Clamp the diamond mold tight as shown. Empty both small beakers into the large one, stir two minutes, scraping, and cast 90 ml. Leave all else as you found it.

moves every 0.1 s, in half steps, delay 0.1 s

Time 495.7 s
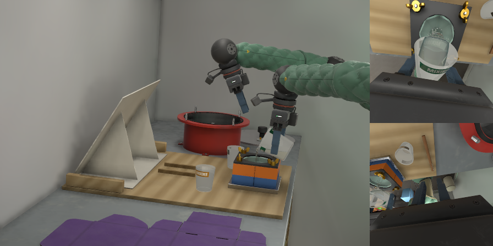C511 R560587768541591495513500599028e649553829 L578604701495600501533501594067e626534582

L503496497499500496500
hold
hold
L501496499499500499500
hold
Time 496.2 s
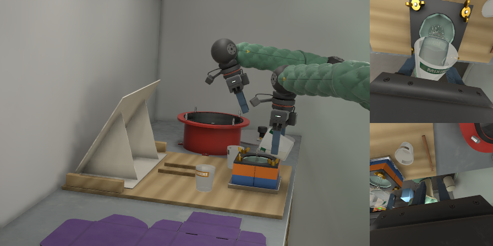C511 R560587768541591495513500599028e649553829 L578604701497600500533501594067e626533583

L501496499500500497500
L503496500500500497500
L504496499500500497500
L504496499500500497500
L503496497499500496500
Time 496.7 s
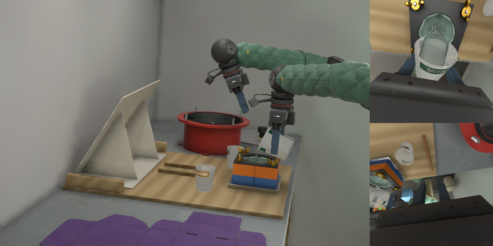C511 R560587768541591495513500599028e649553829 L578604701500600500533500594067e625534584

hold
L501498499499500499500
L501498499499500499500
L501496499500500497500
L503496500500500497500
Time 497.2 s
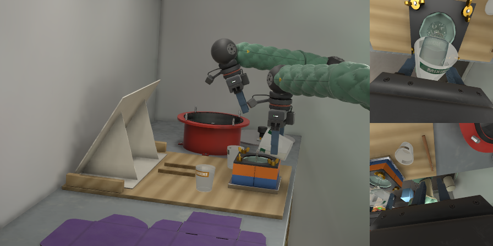C511 R560587768541591495513500599028e649553829 L578604701502600498533501594067e625535585

L504496499500500497500
L504498499497500497500
hold
L501496499500500497500
L501496499500500497500
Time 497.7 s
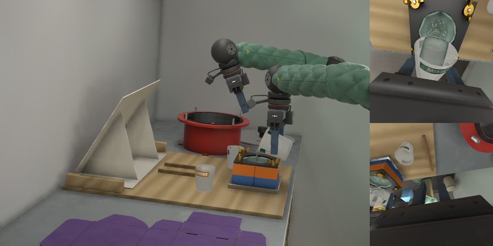C511 R560587768541591495513500599028e649553829 L578604701505600497533501594067e624535586

L503496497500500497500
L503496497500500497500
L501496499500500497500
L501496499499500499500
L503496500499500499500
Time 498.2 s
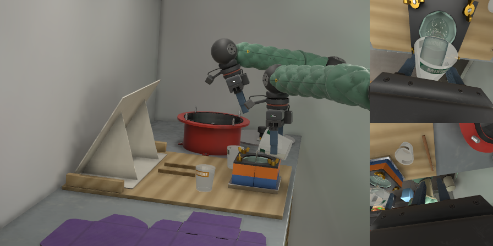C511 R560587768541591495513500599028e649553829 L578604701508600497533500594067e624537586

hold
hold
hold
hold
hold
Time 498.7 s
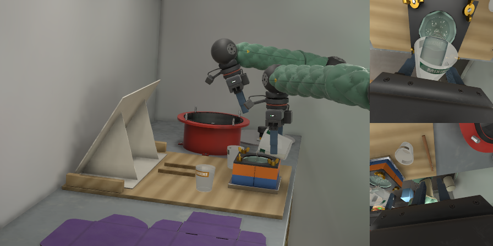C511 R560587768541591495513500599028e649553829 L578604701508600497533501594067e624537587

L504498499
hold
hold
L503496500
hold
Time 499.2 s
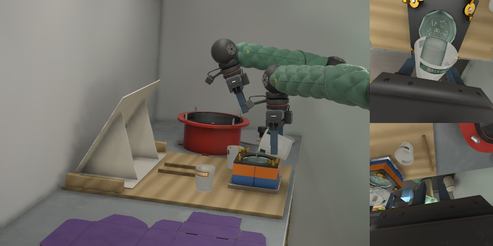C511 R560587768541591495513500599028e649553829 L578604701508600497533501594067e624537587

hold
L503494497500500497500
L501494496497500494500
L500494497497500494500
L501496499499500496500
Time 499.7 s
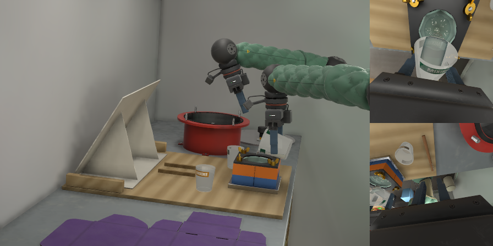C511 R560587768541591495513500599028e649553829 L578604701511599495533501594067e623537587

L501496499500500497500
L503496497500500497500e493508518
L503494497499500496500
L503494500
L503496500500500497500
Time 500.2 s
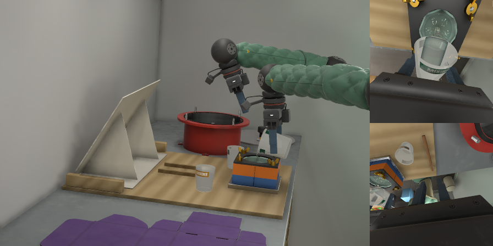C511 R560587768541591495513500599028e649553829 L578603701514599495533500594067e623537589

L501496499499500496500
hold
L501496499497500497500
hold
L504496499
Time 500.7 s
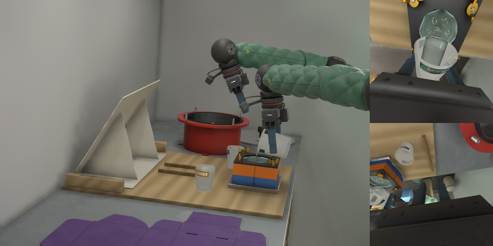C511 R560587768541591495513500599028e649553829 L577603701517598493533501594067e623538590

hold
hold
hold
hold
hold
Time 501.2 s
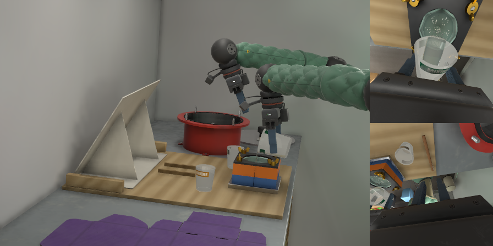C511 R560587768541591495513500599028e649553829 L578603701517598493533501594067e622538590

hold
hold
hold
hold
hold
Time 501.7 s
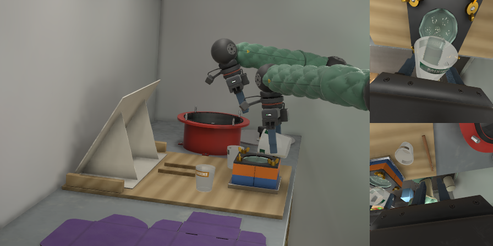C511 R560587768541591495513500599028e649553829 L578603701517598493533501594067e622538590

hold
hold
hold
hold
hold
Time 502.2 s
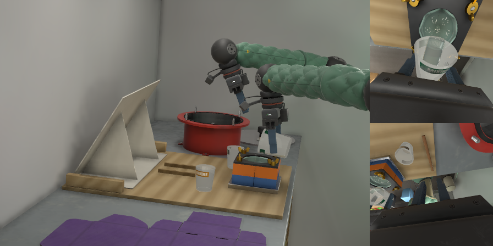C511 R560587768541591495513500599028e649553829 L578603701517598493533501594067e622538590

hold
hold
hold
hold
hold
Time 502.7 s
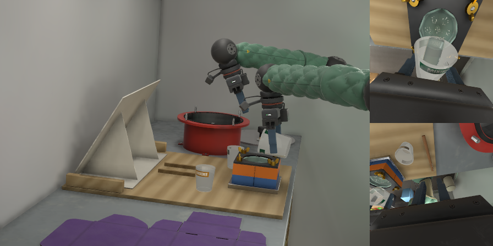C511 R560587768541591495513500599028e649553829 L578603701517598493533501594067e622538590

hold
hold
hold
hold
hold
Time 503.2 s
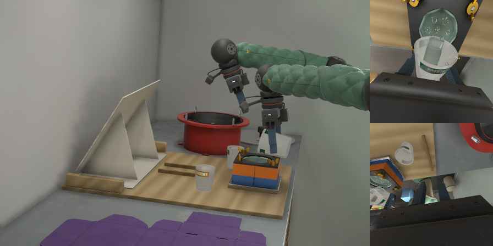C511 R560587768541591495513500599028e649553829 L578603701517598493533501594067e622538590

L501496499500500494500
L501496499500500489500
L501496499498500490500
L500496497497500494500
hold
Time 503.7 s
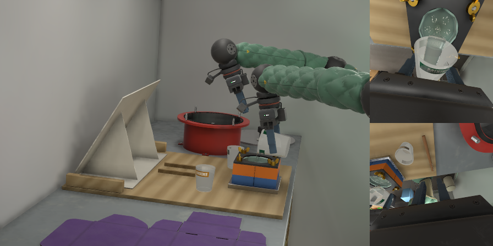C511 R560587768541591495513500599028e649553829 L577603701523597492533500594067e621540591

hold
hold
L501498499501500499500
hold
hold
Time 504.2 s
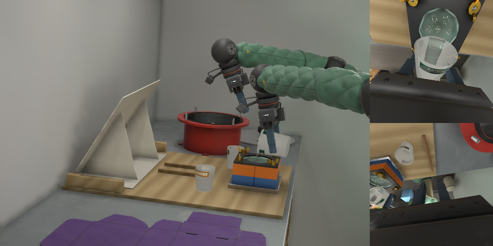C511 R560587768541591495513500599028e649553829 L577603701524597492533500594067e621541592

hold
hold
L504494499499500501500
hold
L504496499499500501500
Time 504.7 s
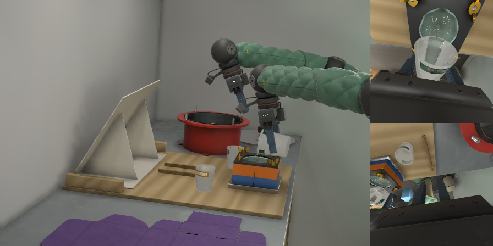C511 R560587768541591495513500599028e649553829 L577603701524597491533500594067e621541592

hold
hold
hold
hold
hold
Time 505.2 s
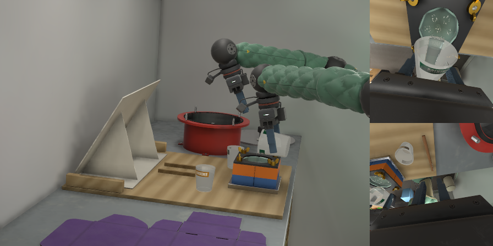C511 R560587768541591495513500599028e649553829 L577603701523597491533501594067e621540592

hold
hold
hold
hold
L504498499503500508500
